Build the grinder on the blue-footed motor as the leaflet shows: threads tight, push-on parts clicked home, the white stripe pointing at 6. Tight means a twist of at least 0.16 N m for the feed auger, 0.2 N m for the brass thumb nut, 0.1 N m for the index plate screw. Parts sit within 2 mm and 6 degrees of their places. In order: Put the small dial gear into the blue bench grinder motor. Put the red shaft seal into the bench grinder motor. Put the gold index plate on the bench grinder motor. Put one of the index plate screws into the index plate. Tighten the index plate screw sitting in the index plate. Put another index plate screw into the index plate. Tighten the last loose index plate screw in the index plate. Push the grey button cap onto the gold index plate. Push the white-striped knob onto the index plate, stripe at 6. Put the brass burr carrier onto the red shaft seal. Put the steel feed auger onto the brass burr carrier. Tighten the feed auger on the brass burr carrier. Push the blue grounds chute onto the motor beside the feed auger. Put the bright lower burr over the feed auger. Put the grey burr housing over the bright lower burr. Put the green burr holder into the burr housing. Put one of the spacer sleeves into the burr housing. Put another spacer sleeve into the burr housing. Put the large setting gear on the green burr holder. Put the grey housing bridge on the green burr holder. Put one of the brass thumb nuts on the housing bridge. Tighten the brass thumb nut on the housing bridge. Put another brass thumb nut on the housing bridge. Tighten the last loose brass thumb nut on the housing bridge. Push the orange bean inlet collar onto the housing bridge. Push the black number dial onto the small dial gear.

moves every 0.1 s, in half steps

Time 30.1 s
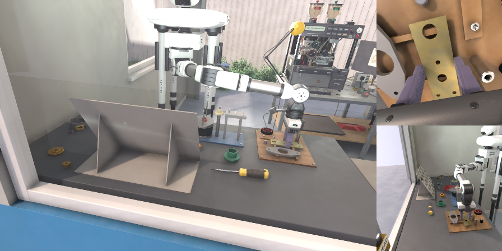C525 R613623476500600500521500598046e527557504

hold
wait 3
R500478500
R498454500
R491420504
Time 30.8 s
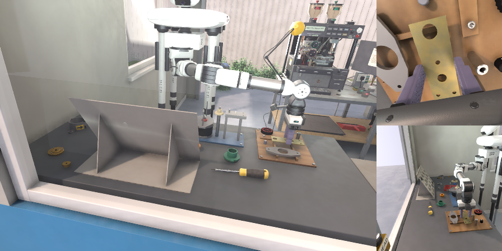C525 R613617476500600500521500598046e527555504

R477400508
R456390516
R434394527
R411414537
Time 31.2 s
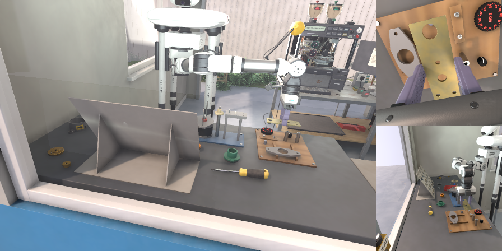C525 R605598479500600499521501598046e517543502

R394436542
R381460547
R377472550
R375478550e372488504
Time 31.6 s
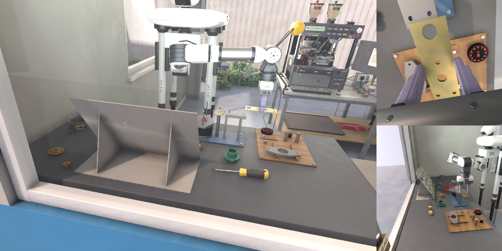C525 R579587490500600499521501598046e492535501

R377480550e376490513
R385482546
R400486541
R426496530
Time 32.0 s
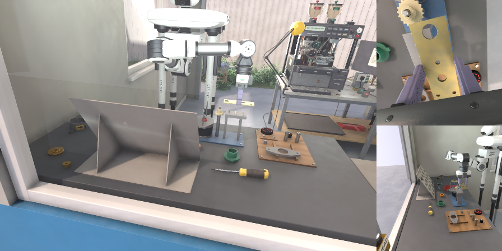C525 R557584499500600499521501598046e468533505

R453508519
R477512508
R493510503
hold
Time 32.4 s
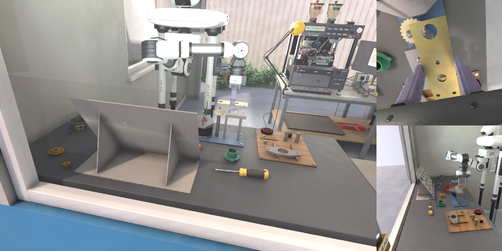C525 R552586501500600500521500598046e462534506

hold
R500500500
hold
R500500498
R497498484
R492498469
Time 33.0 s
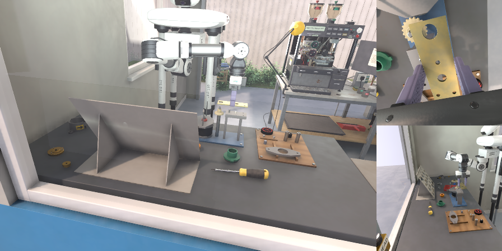C525 R552587500500600500521500598046e462534506

R491498463
R492500467
R496500478
R498498488
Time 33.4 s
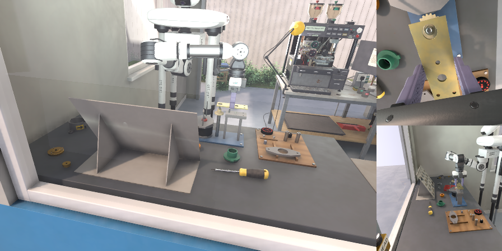C525 R551587493500600500521500598046e461535506

R499498496
R500498498
hold
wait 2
R500504500
